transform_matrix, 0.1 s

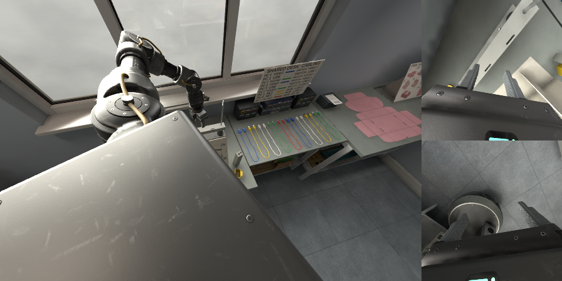R 59 -401 654, 0 0 -100, -71 -71 1, 110. L 365 563 941, 6 0 -100, 8 -100 0, 54. Base. Head 55 57. Camera 91 57 1608, 32 45 -83, 82 -58 0
right matrix: 0.707 -0.707 -0.005 0.059 -0.707 -0.707 -0.003 -0.401 -0.001 0.005 -1.000 0.654; gripper: 0.110
left matrix: 0.995 0.075 0.064 0.365 0.075 -0.997 0.003 0.563 0.064 0.002 -0.998 0.941; gripper: 0.054
base: 0.000 0.000 0.000
head: 0.958 0.988

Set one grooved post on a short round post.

right matrix: 0.707 -0.707 -0.004 0.059 -0.707 -0.707 -0.003 -0.401 -0.001 0.005 -1.000 0.654
left matrix: 0.966 0.242 0.088 0.376 0.241 -0.970 0.020 0.553 0.090 0.002 -0.996 0.958
